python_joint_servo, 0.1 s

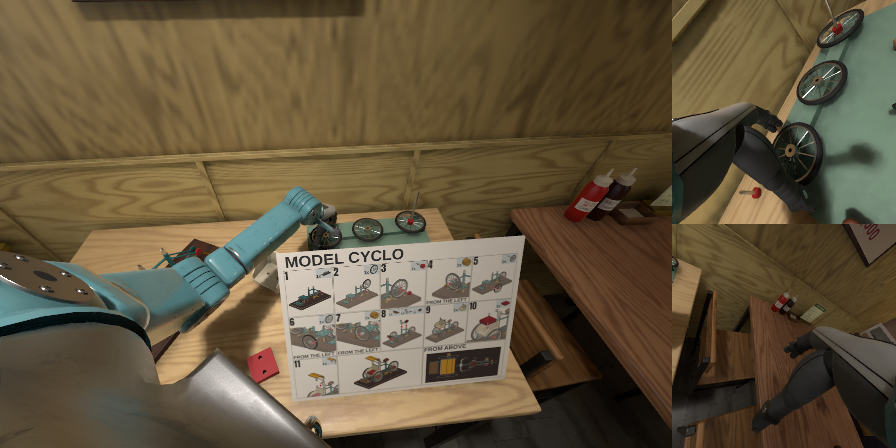R joints 43 56 -17 115 53 -91 30, 496 -354 318, 0 0 -100, 100 0 0, 96, tips 15 -12 123, 21 106 124, 4 106 125. L joints 27 27 -12 74 15 -58 19, 562 387 39, -2 5 -100, -97 -23 1, 96, tips 15 16 121, 21 -110 122, 4 -110 123. Torso joints 353. Base. Head 34 46. Camera 120 45 651, 58 39 -71, 56 -83 0
right.servo_j([0.746, 0.981, -0.299, 1.999, 0.922, -1.586, 0.517])
right.gripper.move(0.096)
right.move_thumb(0.015, -0.012, 0.123)
right.move_index(0.021, 0.106, 0.124)
right.move_middle(0.004, 0.106, 0.125)
left.servo_j([0.476, 0.467, -0.216, 1.288, 0.265, -1.010, 0.335])
left.gripper.move(0.096)
left.move_thumb(0.015, 0.016, 0.121)
left.move_index(0.021, -0.110, 0.122)
left.move_middle(0.004, -0.110, 0.123)
torso.move(0.353)
base.move(0.000, 0.000, 0.000)
head.move(0.598, 0.796)

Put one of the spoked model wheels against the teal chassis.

left.servo_j([0.482, 0.460, -0.222, 1.260, 0.259, -0.997, 0.331])
left.move_index(0.021, -0.109, 0.122)
left.move_middle(0.004, -0.111, 0.123)
